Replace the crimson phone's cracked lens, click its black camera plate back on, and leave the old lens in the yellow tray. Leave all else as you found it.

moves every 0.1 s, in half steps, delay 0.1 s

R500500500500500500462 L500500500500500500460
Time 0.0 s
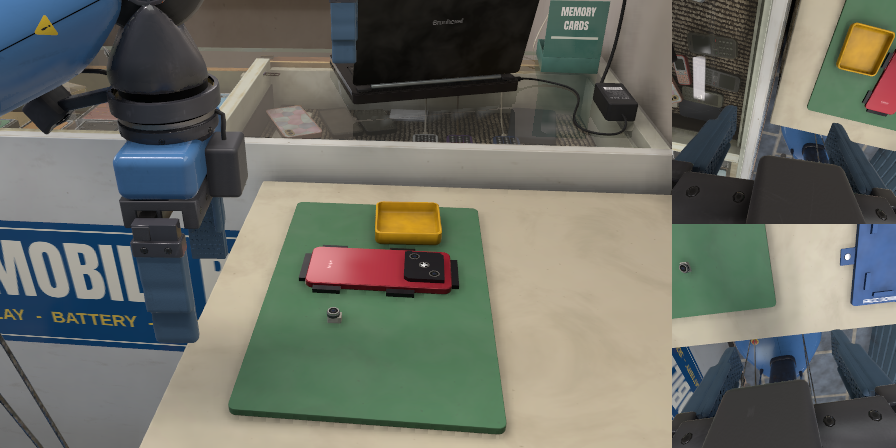C530 R473577353500600500495500400094e399540335 L504563465500600500495500400094e430529448

R502500502500496500500 L497502492500502498460
R505502506500492500500 L494508479500506496460
R511504511500484500500 L487518461499510492460
R517508517500474500500 L481526438499516486460
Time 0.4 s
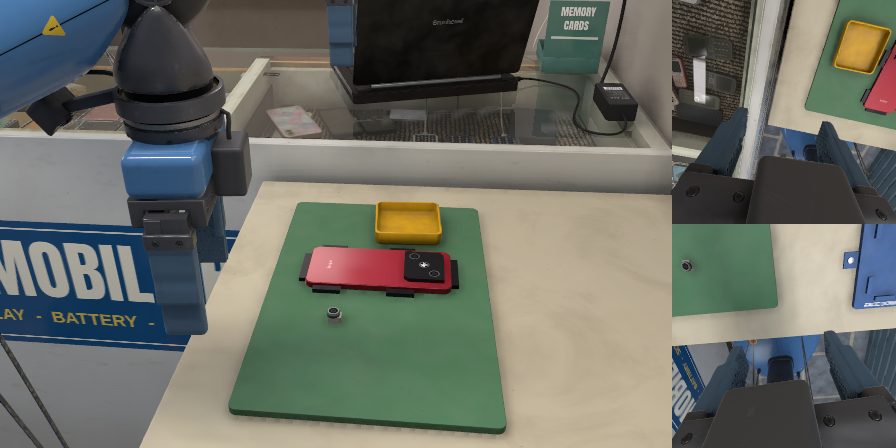C530 R474577354500600500500500400073e399539335 L503564462503600500492500400066e428530447

R520510522500468500500 L478532424497520484464
R522510522500464500500 L477536418495522482500
R524510524500464500500 L475536416495522482500
R524510524500464498500 L473536415495522482500
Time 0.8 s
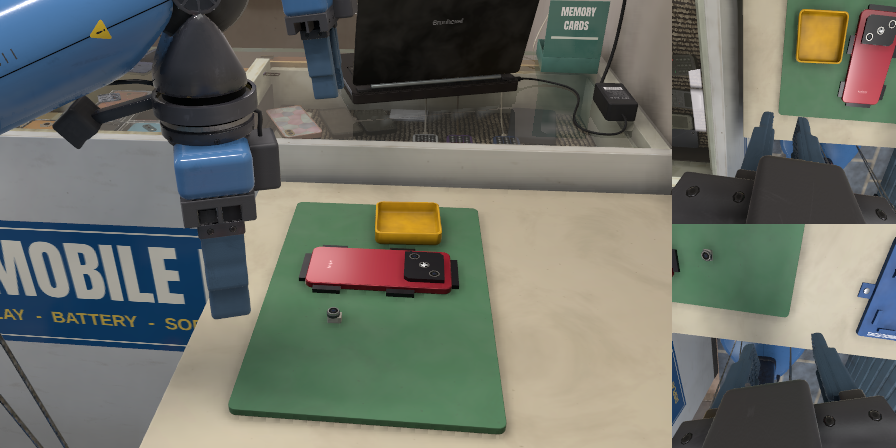C530 R479580359499600500525500403056e404538337 L498572445515599496477500403023e415537441

R522512524500464498500 L475536416494522481500
R524512524500464500500 L475536414493522483500
R524510524500466500500 L475536416493522483500
R524510524500466500500 L475536416491522483500
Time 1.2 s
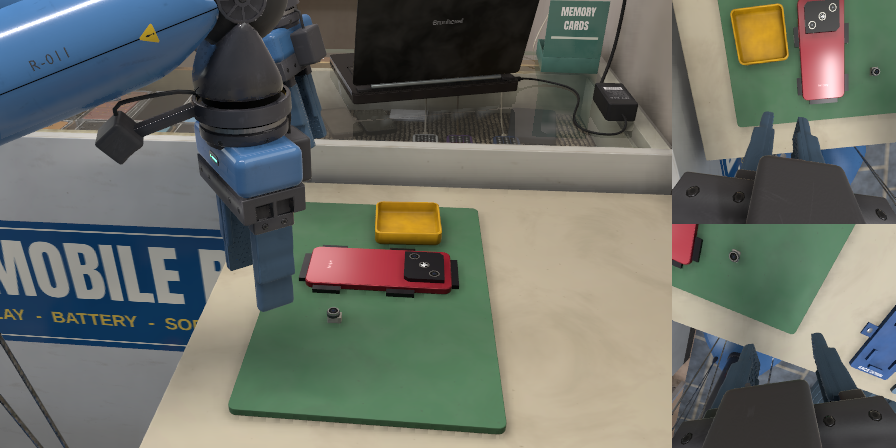C530 R485582364500600500551500414056e409536339 L492580426527596489461501408023e400540437

R522510524500464500500 L473536413489522483500
R524510524502464498500 L473536413489522483500
R524512524500464500500 L473536413489522485500
R524510524500464500500 L473534411489522485500
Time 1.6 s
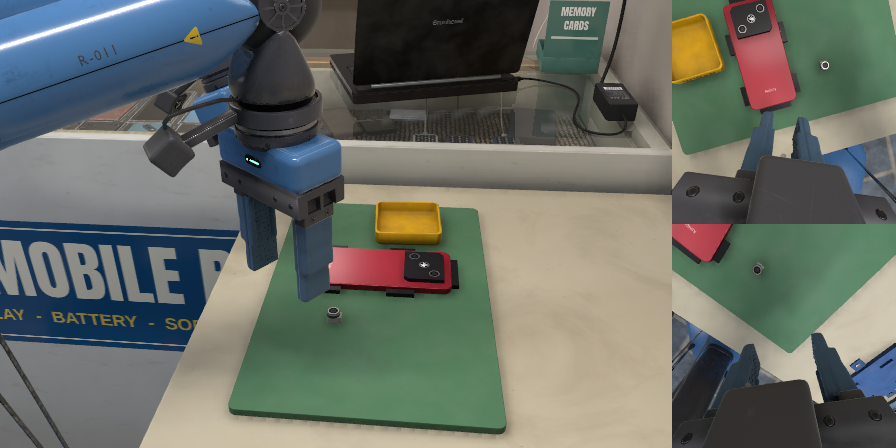C530 R489585369500600500570500429056e415534342 L487587409535591479447501415023e388542437

R524510524500466500500 L473534413489522485500
R524512524500466498500 L475532420487522487500
R524510524500466498500 L479526434489518489500
R522510522500466500500 L486518455493512493500
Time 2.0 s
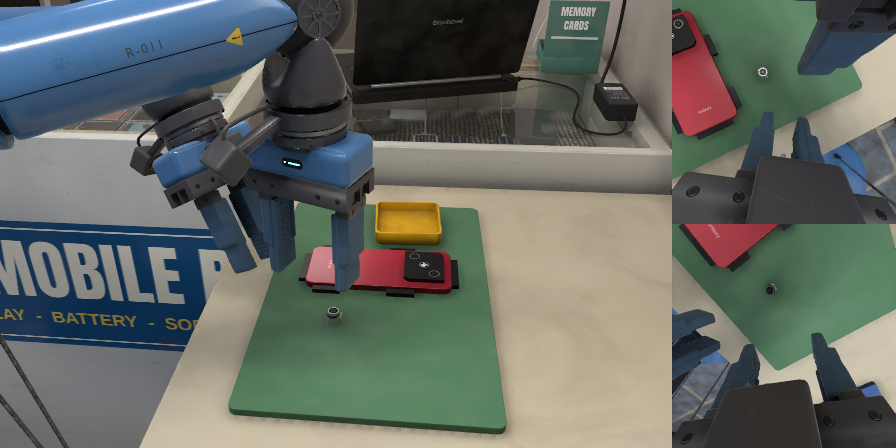C530 R495587374500600500587500451056e420531346 L481595390540585465434500425023e382541439

R519508518500472500500 L492510475496506496500
R511504513502482500500
R505502506502490500500 L498500498
hold
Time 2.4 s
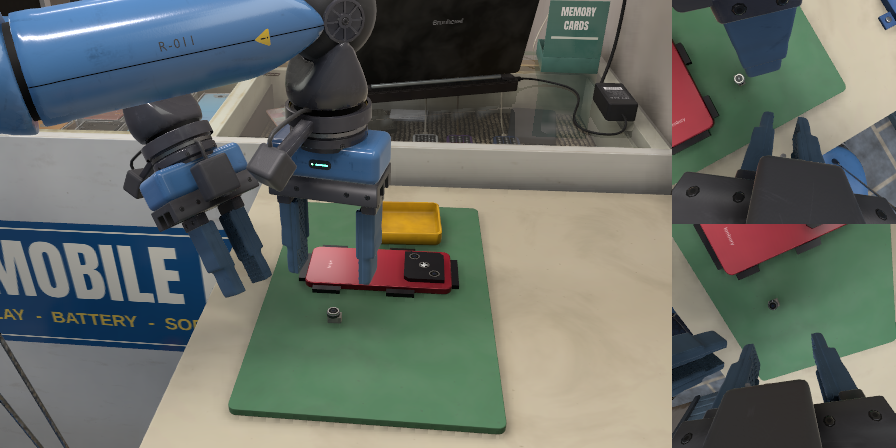C530 R499589378500600500596500471056e425528348 L479597384541582460430501429023e382541439

hold
hold
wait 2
B505500505
B512501512
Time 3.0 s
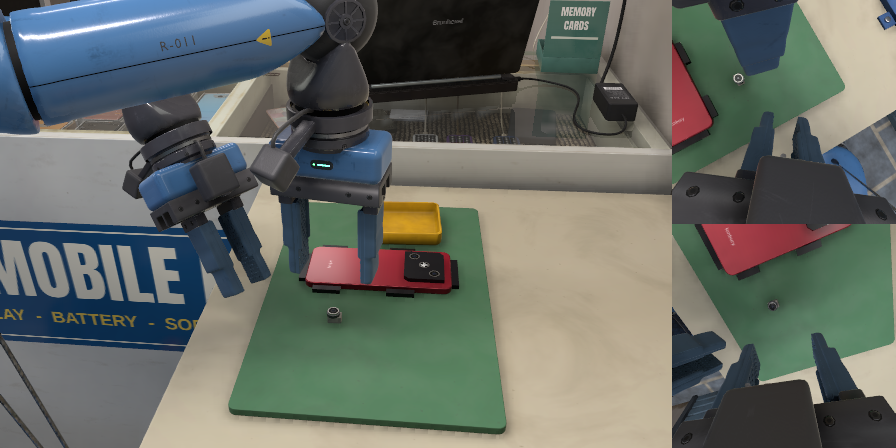C530 R499589378500600500596500472056e425528348 L478597383541582460430501429023e382541439

B519502518
B525502523
B529502527
B530503530
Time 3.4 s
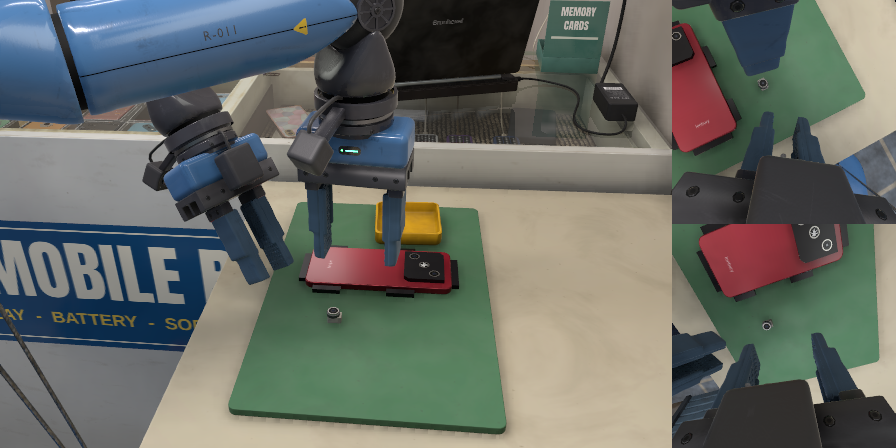C530 R505589384500600501597500476056e435528352 L484597388543582462433501426023e386541441

B530503529
B527503526
B522502522
B515501516
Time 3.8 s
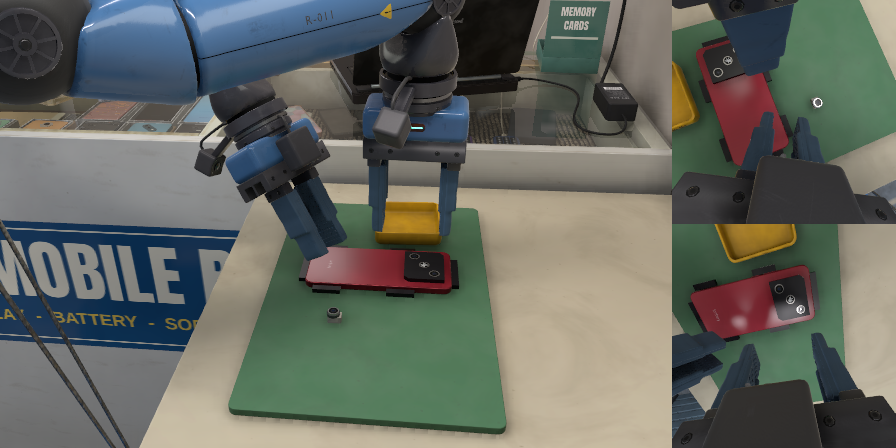C530 R520590399500600500599500485056e451527359 L499597401546582466441501420023e395541443

B508501509
hold
hold
hold
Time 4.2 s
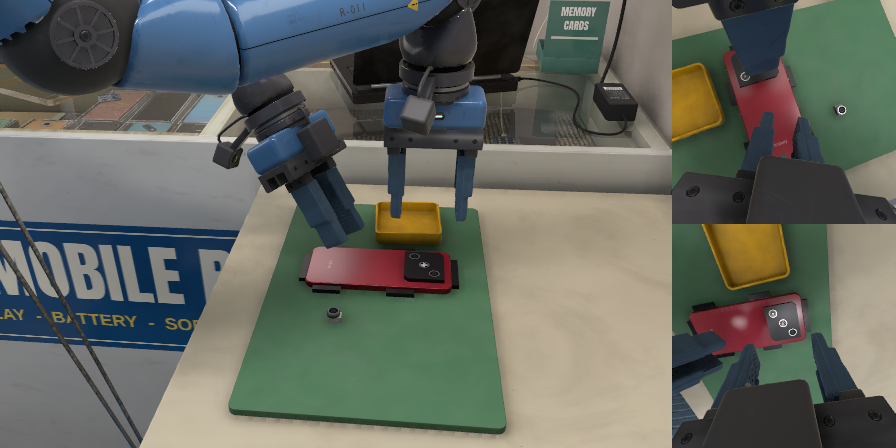C530 R524590405500600500599501488056e456527362 L503597406547582468443500418023e397541445

hold
hold
hold
R502508501 L504504501
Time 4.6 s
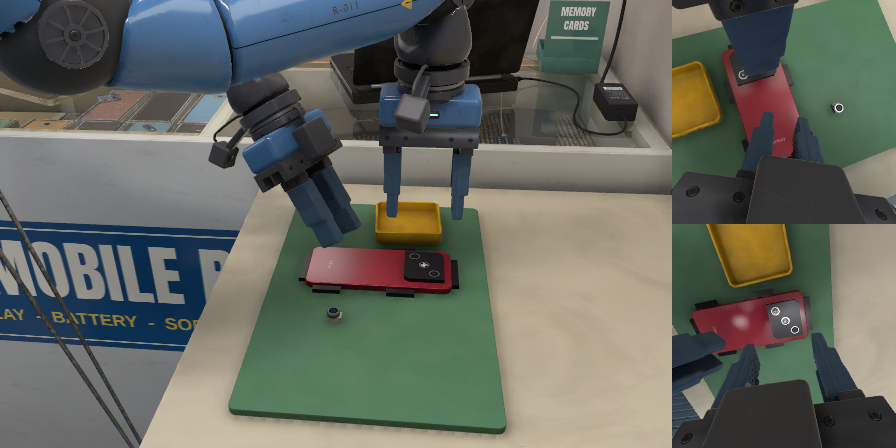C530 R523589404500600500599500488056e456528362 L502597406547582468443501418023e397541445

R500518500 L504510501
R499530502 L506516500
R501542502 L511522499
R503548503 L515526500500498500500
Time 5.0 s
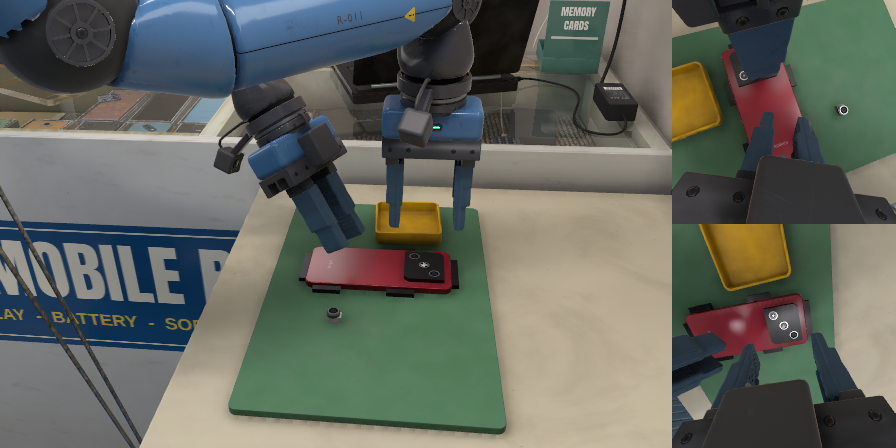C530 R524593405500600500599500488056e456527363 L503600406547582468443501418023e398542444

R503548503 L512528501
R503538503 L508524502
R500530500 L504520501
R498520499 L500516500
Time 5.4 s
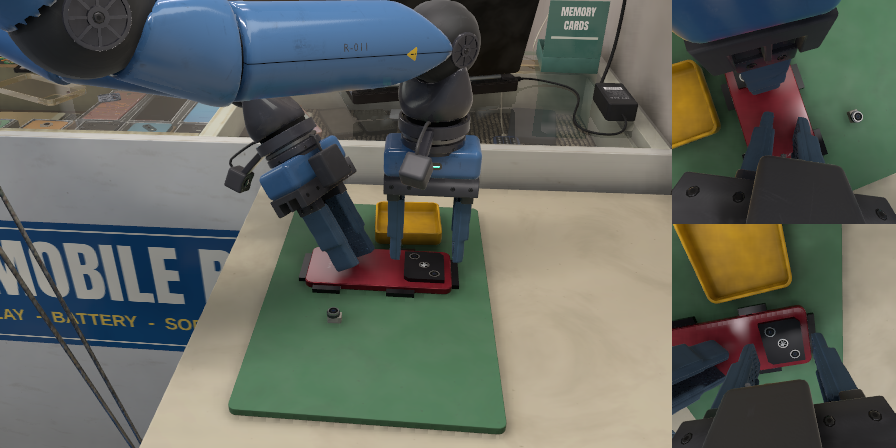C530 R524603405499600500599501488056e459525364 L505605406547582468444500417023e401542443

R500514500 L500522500
R504508501 L500526500
R506506502 L500528500
hold
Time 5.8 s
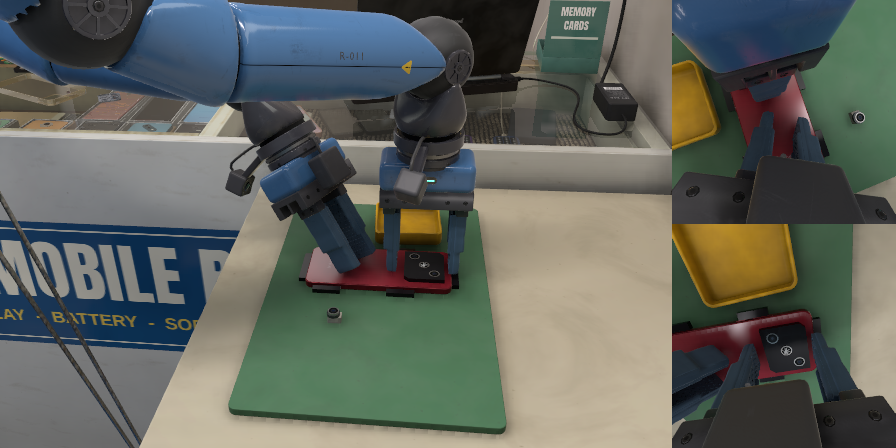C530 R524607405500600500599500488056e460524365 L506605406549581468444501417023e402541443

R504504499
hold
hold
hold
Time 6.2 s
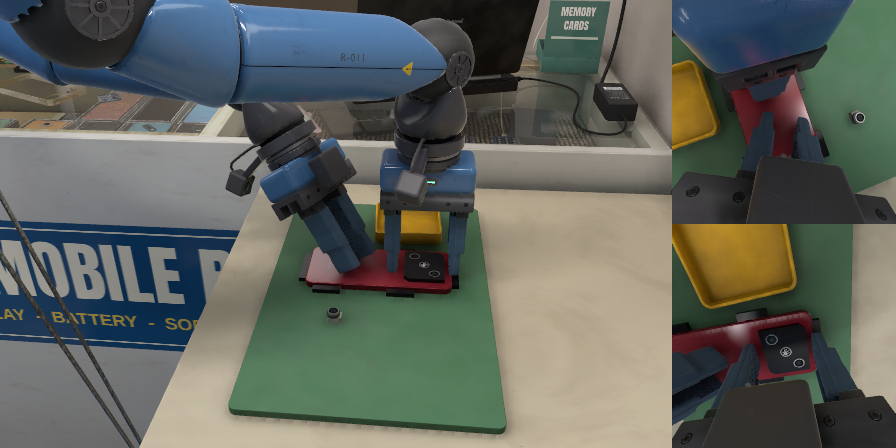C530 R524607405500600500599500488056e460524365 L506605406549581468444501417023e402542443

hold
R508504500
hold
hold
R506504500
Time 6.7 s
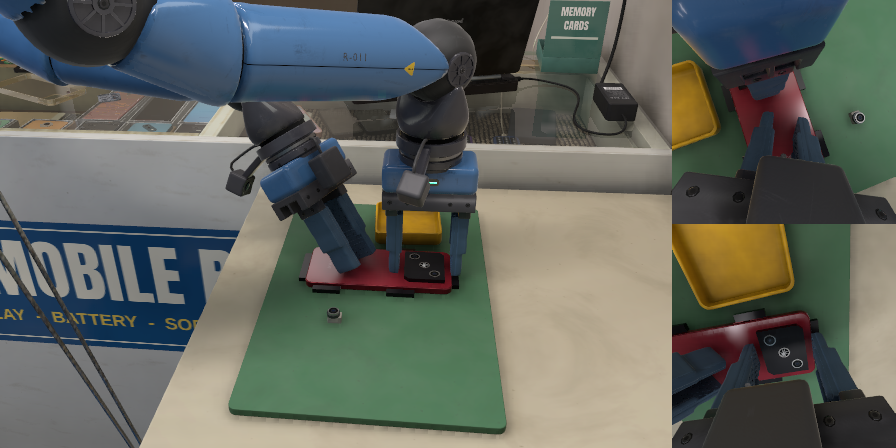C530 R524607405500600500599500488056e460524365 L506605406549581468444501417023e402542443

hold
hold
R504500501
R502500501500500500477
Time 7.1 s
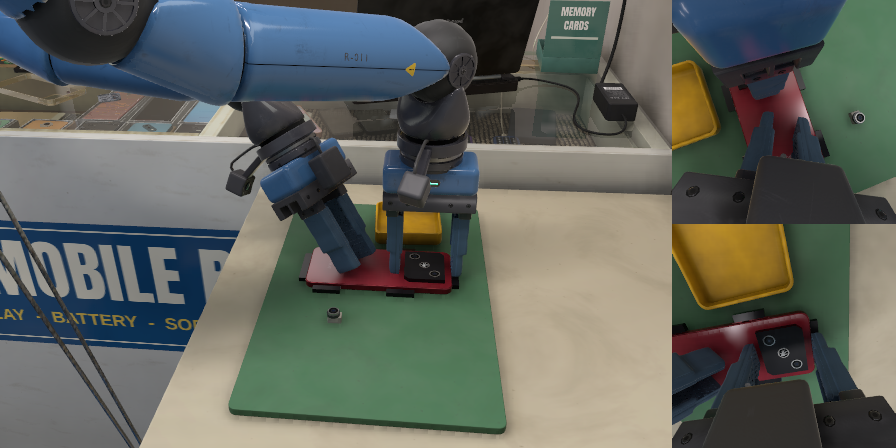C530 R524608405500600500599500488056e461524365 L506605406549581468444501417023e402542443

hold
hold
hold
hold
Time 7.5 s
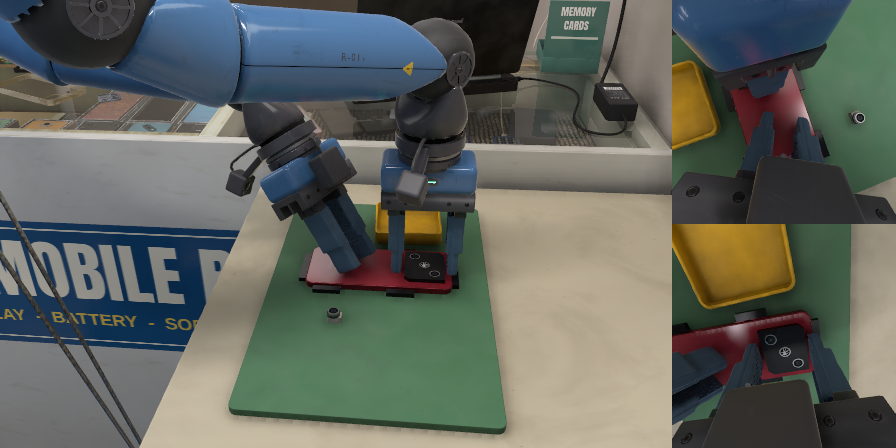C530 R524607405501600500599500488044e460524365 L506605406549581468444501417023e402542443

hold
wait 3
R506500500
R506498500
R504494499
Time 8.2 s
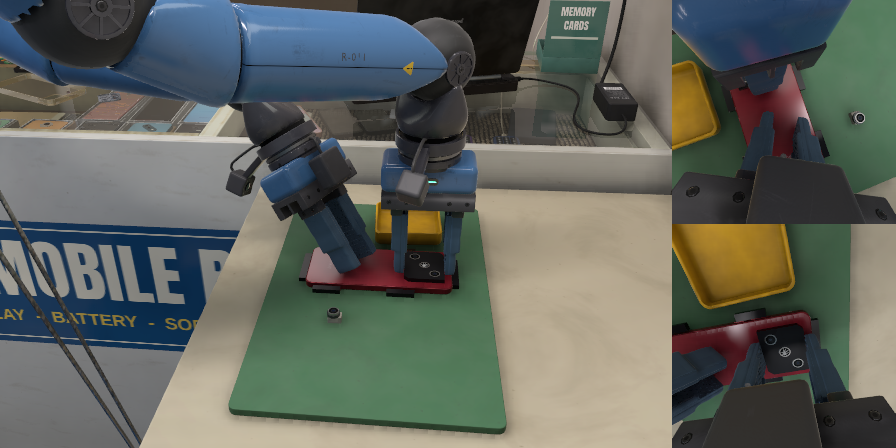C530 R524607405500600500599500488044e460524365 L506605406549581468444501417023e402542443

R504490501
R504486501
R504482499
R504486499
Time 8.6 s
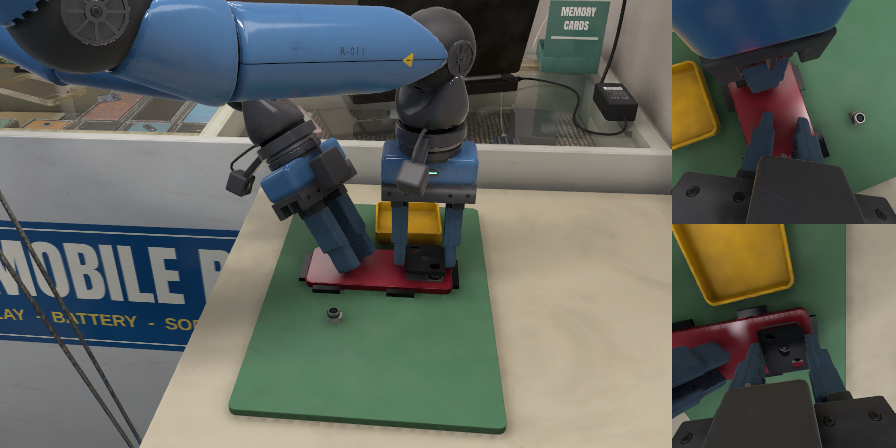C530 R524604405500600500599500488044e459525364 L506605406549581468444501417023e402542443

R504492499
R506498502
hold
hold
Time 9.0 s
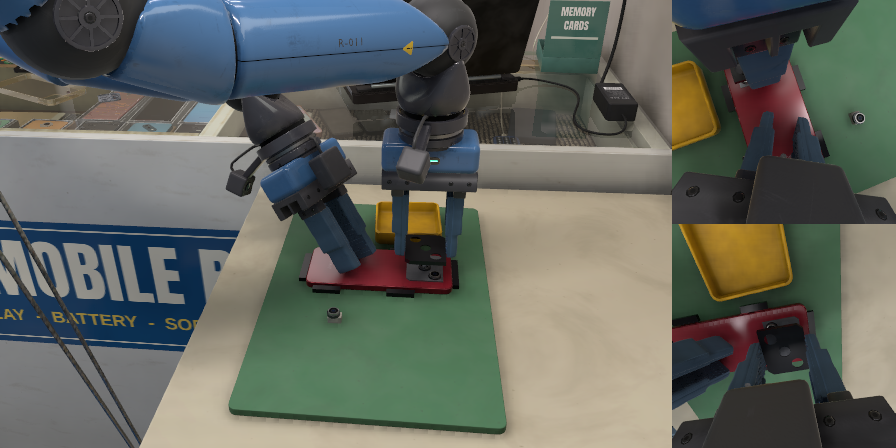C530 R524601405500600500599500488044e458525364 L506605406549581468444501417023e402542443

hold
R504500486 L498522499
R502496469 L496514501
R501496447 L496500501503502505500
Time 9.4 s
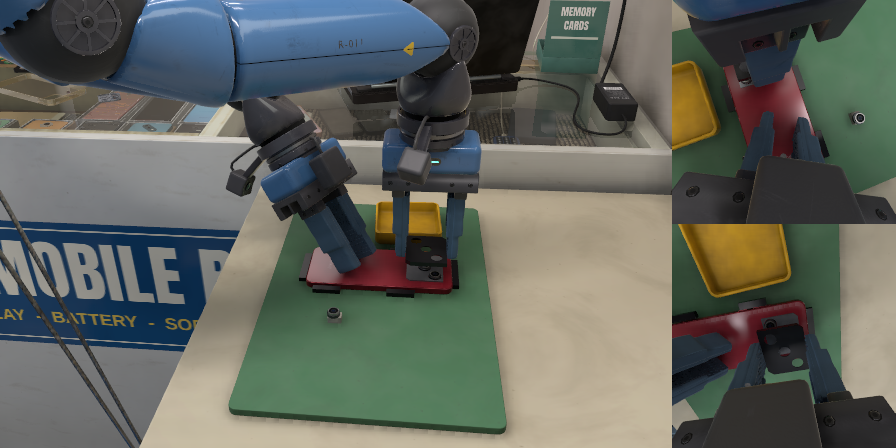C530 R524601404500600500599500488044e458526363 L506605406549581468444501417023e402542443

R501494426 L496486499504504507500
R497494415 L504478499506508510500
R498494413 L513482497509514513500
R500498411 L521490497514518516500
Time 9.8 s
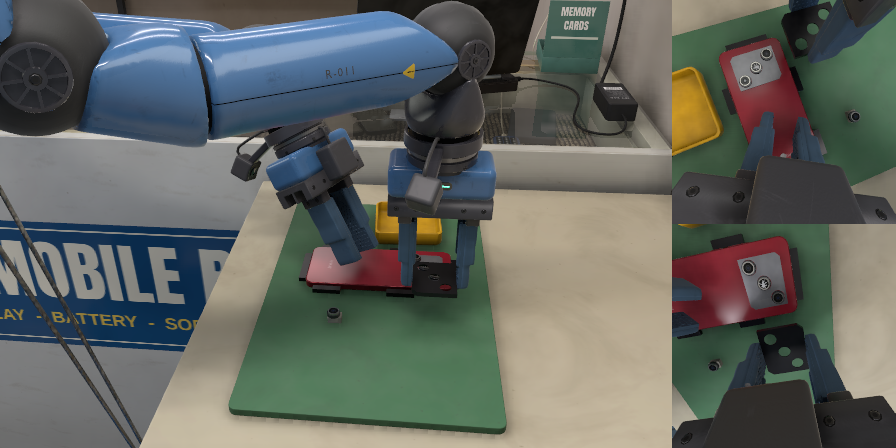C530 R524600387500600501599500488044e452531355 L507603406542585468440500420023e404542443

R503500410 L525498498516520519500
R502500412 L530502497518520519500
R502500420 L530500497518520519500
R503500441 L527498499518520517500
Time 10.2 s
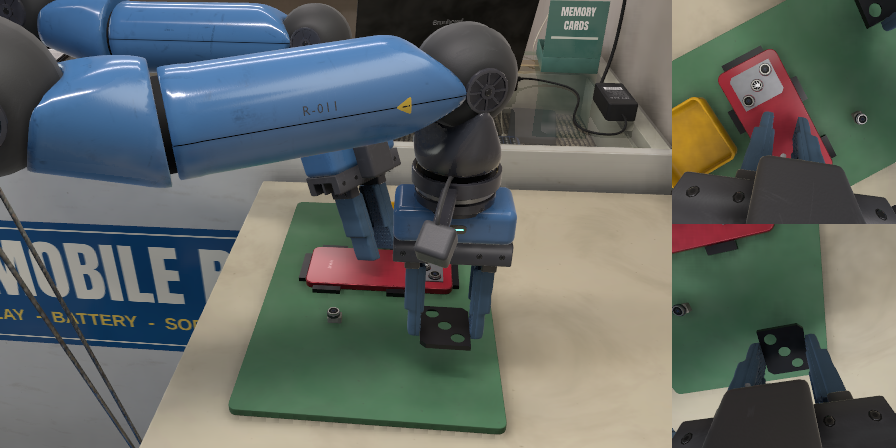C530 R524599369500600501599500488044e448535346 L512602405527593474430500429023e418540439

R499500463 L527498499520522518500
R498498483 L527496501521522516500
L529496501521520514500
L529498501521518514500
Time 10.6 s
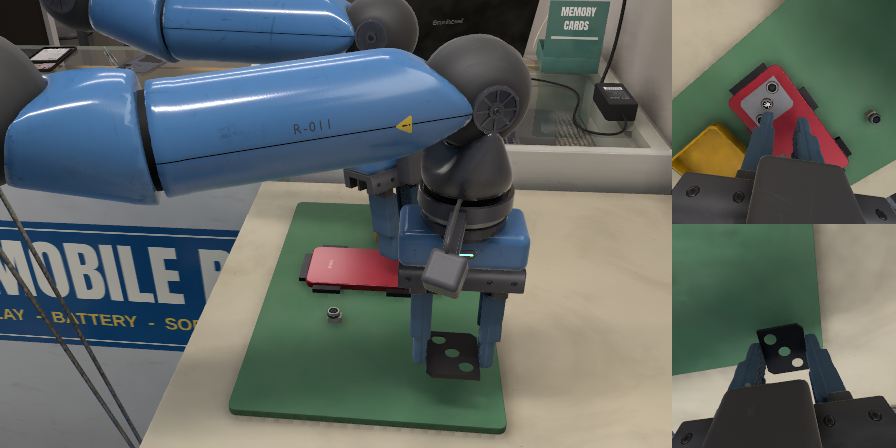C530 R524599360500600501599500488044e446536343 L519602405510599487418500443023e435535435

L527496501519518513500
L519496499514514508500
L513496499509508504500
hold
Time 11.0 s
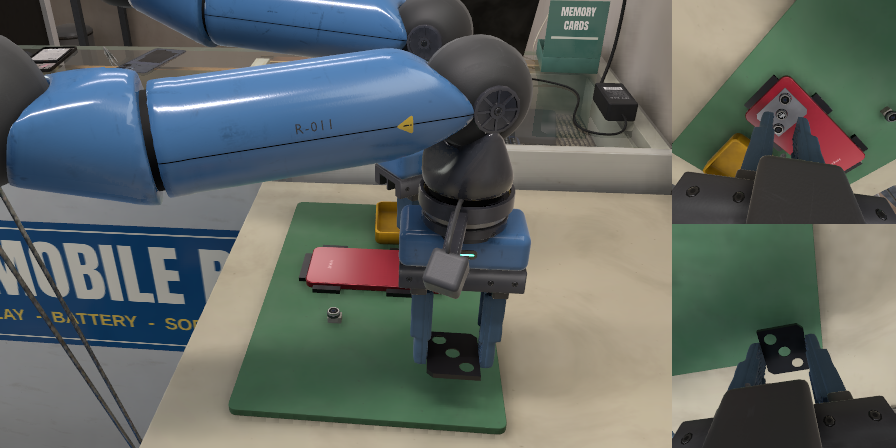C530 R525599360500600500599500488044e446536343 L524601405501600499412500453023e448528429

hold
L498500501500500500500
R500500500 L500500500
hold
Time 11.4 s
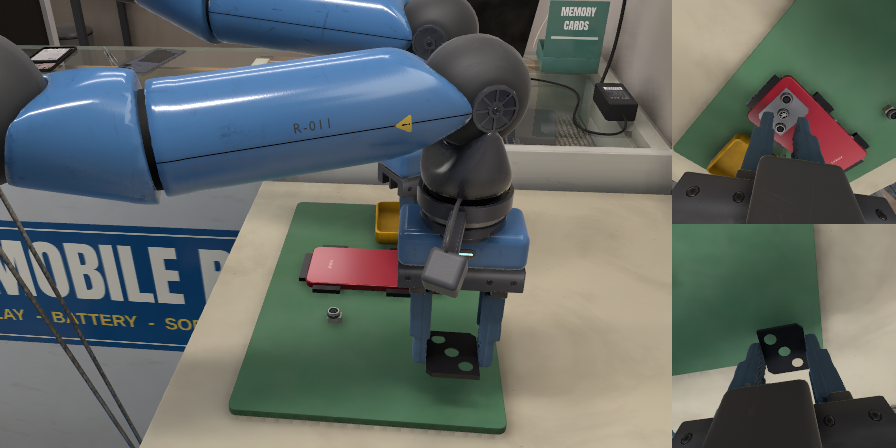C530 R524599360500600500599500488044e446536343 L524601405500600500411500454023e449526429

hold
hold
R498498499
R494496500
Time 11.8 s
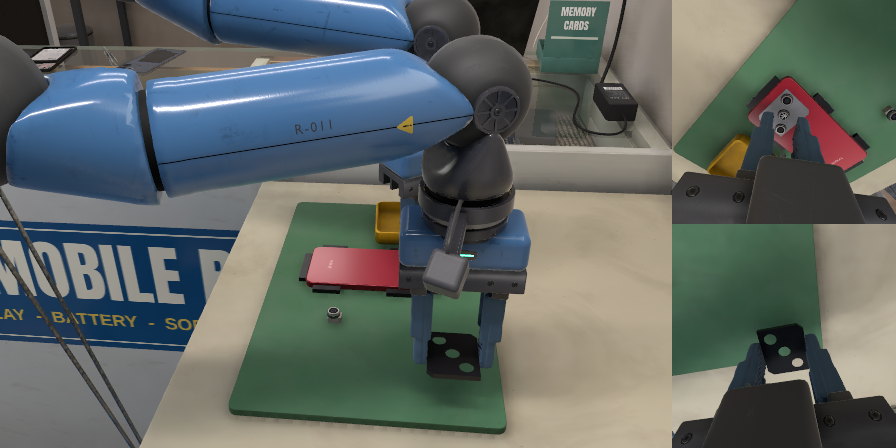C530 R525599360500600500599500488044e446536343 L524601405500600500411500454023e449526428

hold
hold
hold
L500506500
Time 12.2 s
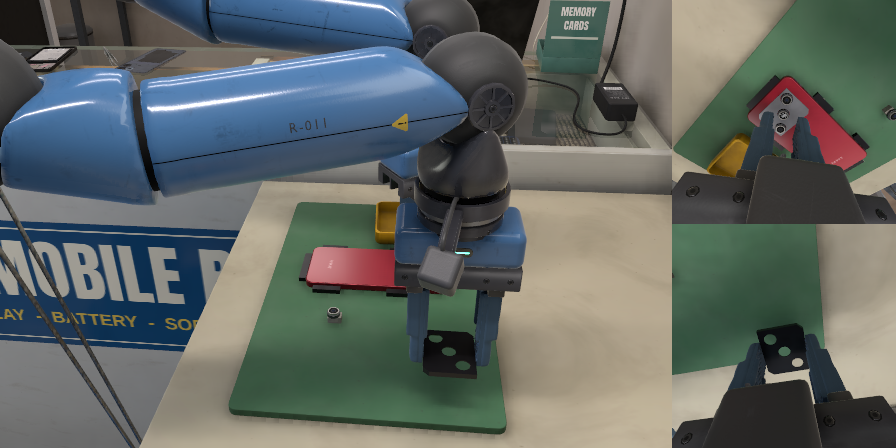C530 R524599360500600500599500488044e446536343 L524601405500600500411500454023e449526428

L500512500
L500518500
L500522500
L499520502
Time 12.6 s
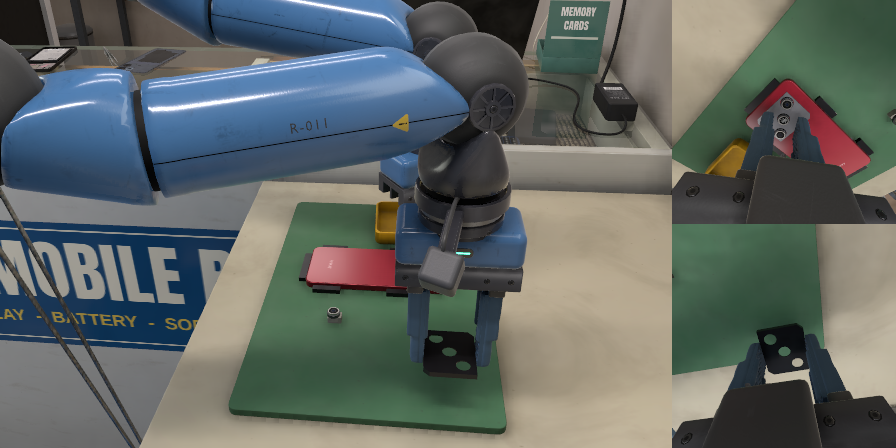C530 R524599360500600500599500488044e446536343 L524603405500600500411500454023e450526428

L499514502
L500508500
L500504500
hold
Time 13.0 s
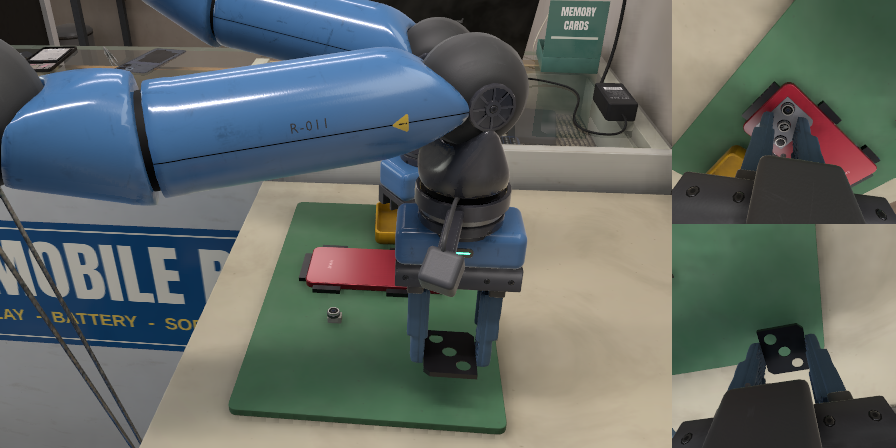C530 R524599360500600500599500488044e446536343 L524607405500600500411500454023e451525428

hold
L500500500500500500484
hold
hold
hold
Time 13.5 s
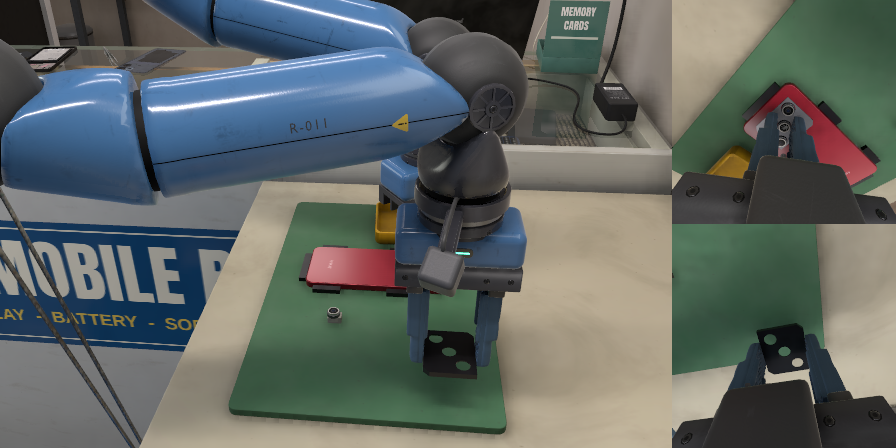C530 R524599360500600500599500488044e446536343 L524607405500600500411500454013e451525428

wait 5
L498496499
L499488504
L498478508
L495476528
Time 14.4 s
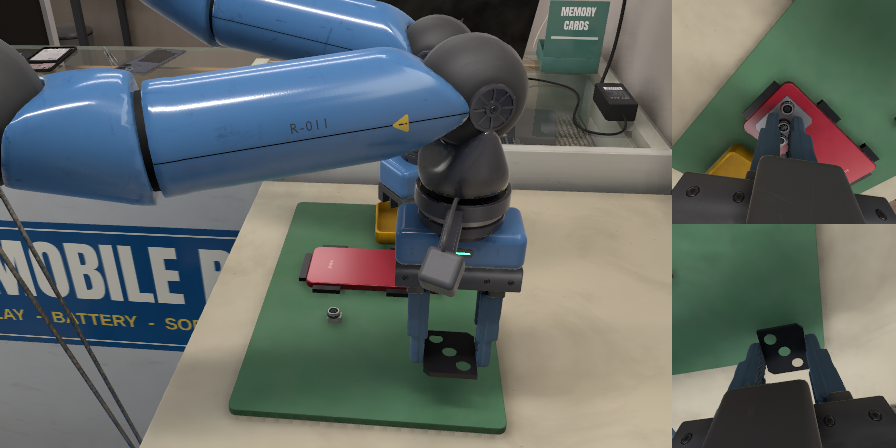C530 R524599360500600500599500488044e446536343 L524606406500600500411500454012e451525428

L492478554
L491486574
L489492588
L489496582
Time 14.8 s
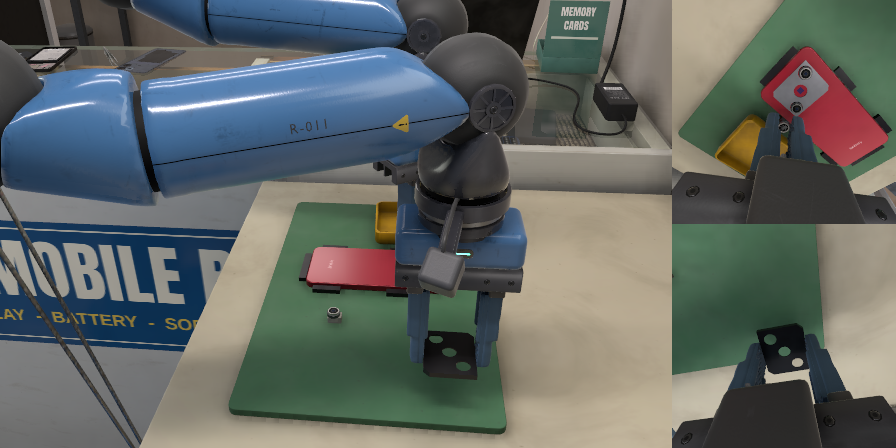C530 R524599360500600501599500488044e446536343 L523601416500600500411500454012e446529434

L490498562502502501500
L495500536
hold
hold
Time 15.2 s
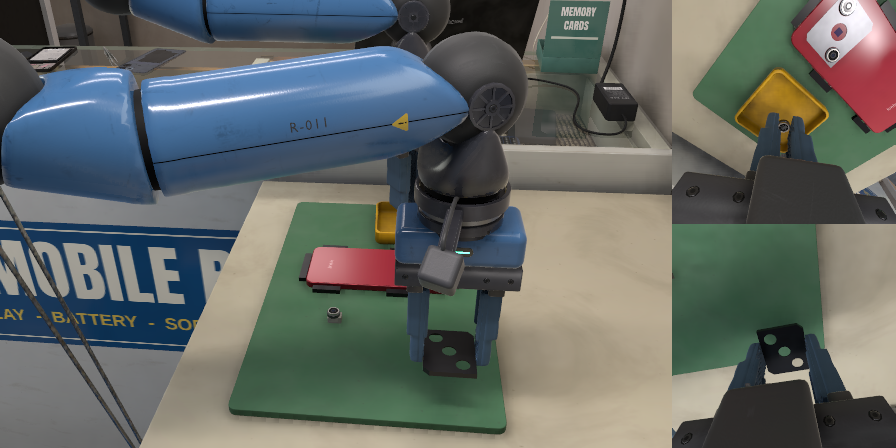C530 R524599360500600500599500488044e446536343 L521601430500600500411500455012e443532439

L500498500
hold
L500502500
L500508500
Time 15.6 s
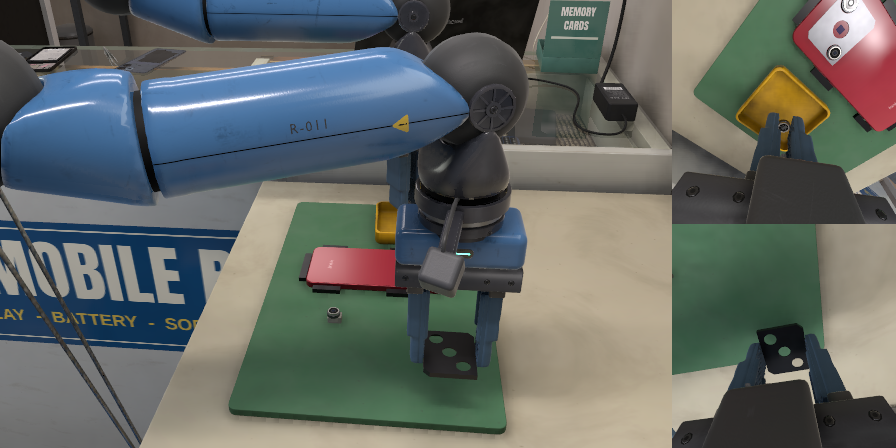C530 R524599360500600500599500488044e446536343 L521601430500600501411500455012e443532439

L500516500
L500522500
L500524500501498498500
L500522500
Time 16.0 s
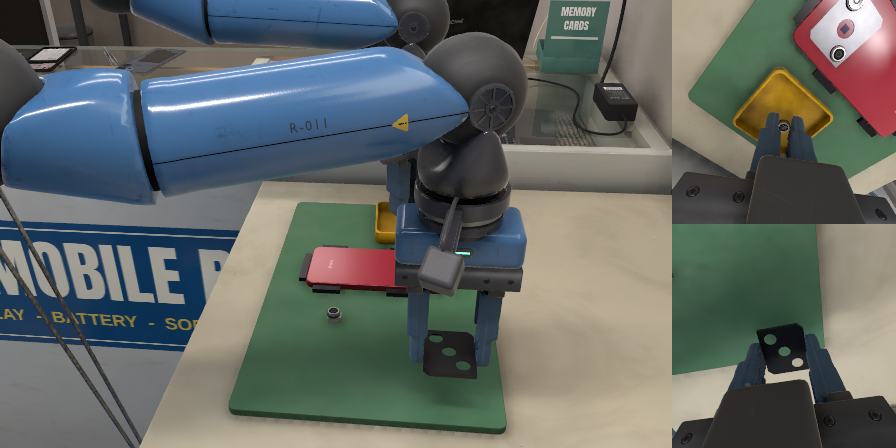C530 R524599360500600500599500488044e446536343 L521604431500600501411500455012e443531439

L498516499
hold
L500502500500500500511
hold
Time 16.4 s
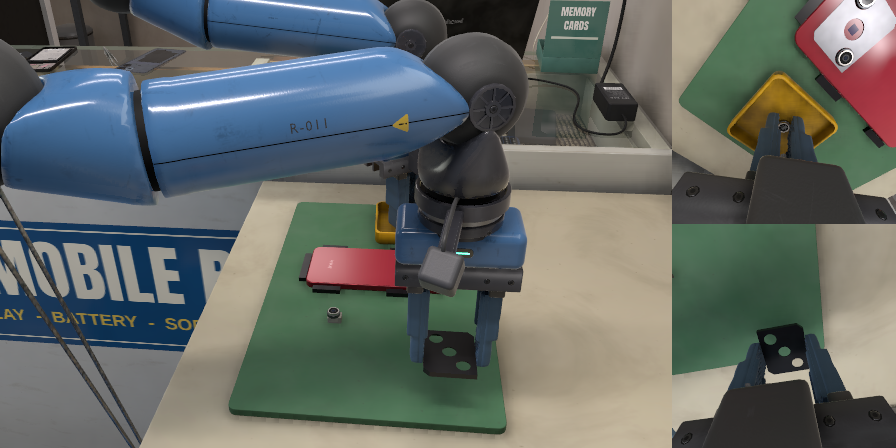C530 R524599360500600500599500488044e446536343 L521608431501600501411501454012e444531439

hold
hold
hold
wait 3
L500492500
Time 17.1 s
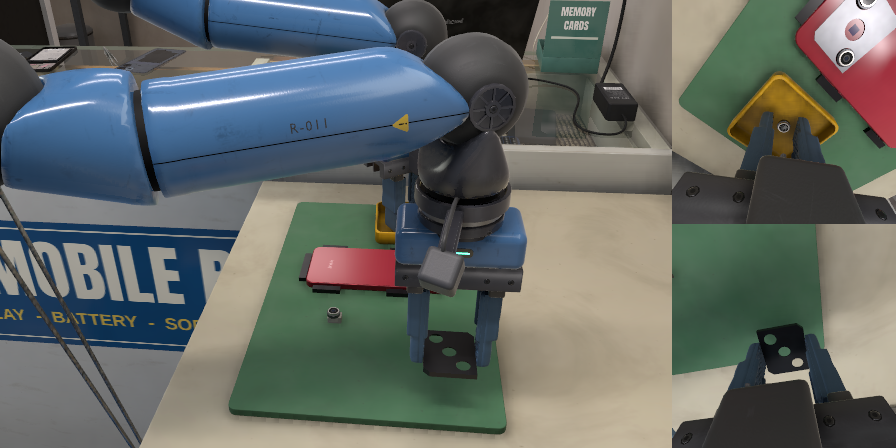C530 R524599360500600500599500488044e446536343 L521608431500600501411501454023e444531439

L499482498
L491474487
L485470471
L474476448
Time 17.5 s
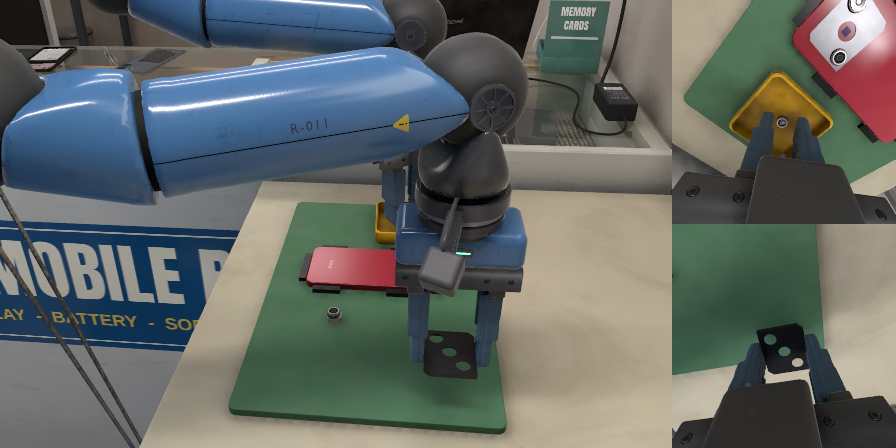C530 R524599360500600500599500488044e446536343 L521605430501600501411501454023e442532439

L463488426
L456496414
L455498410
L455500410
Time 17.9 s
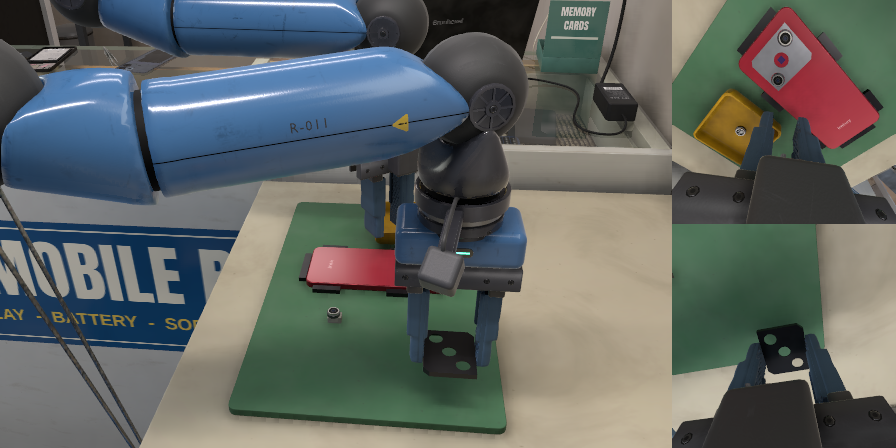C530 R524599360500600500599500488044e446536343 L514601417501600501411501454023e436534434

L457500410
L457500412
L459498419
L470498441
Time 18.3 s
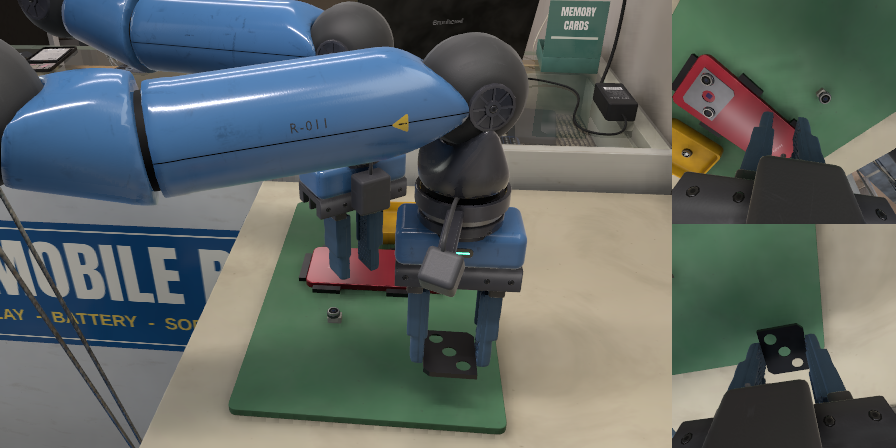C530 R524599360500600500599500488044e446536343 L504601397501600501411501454023e431535429

L483500462
R500500500 L492500481
hold
hold
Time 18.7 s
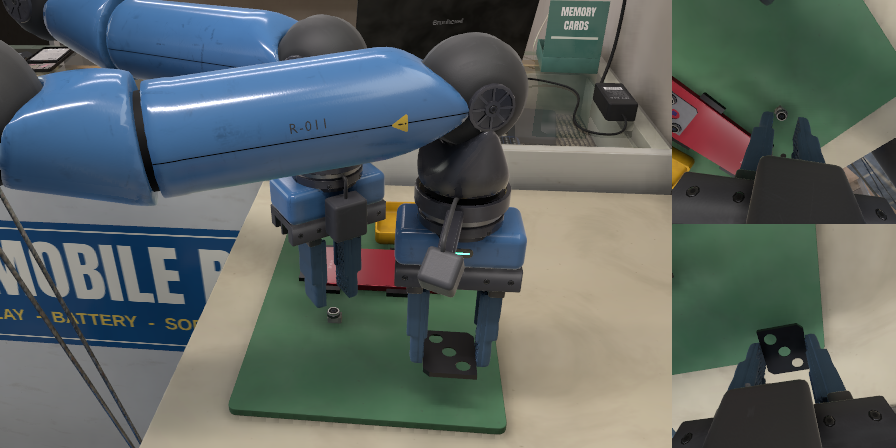C530 R524599360500600500599500488044e446536343 L499601385501600501411501454023e430535426

hold
hold
L499506502
L499512502
